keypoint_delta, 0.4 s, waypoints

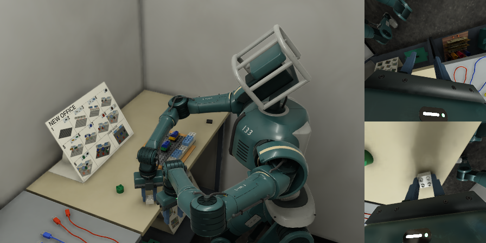R -122 1083 1175, 0 100 1, 99 0 15, 31. L -22 996 985, 0 100 0, -81 0 -59, 46. Base. Camera 1103, 0 52 85, 100 -1 0

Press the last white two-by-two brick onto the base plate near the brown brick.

R501465550533500500471499498 L500500500 B500500500
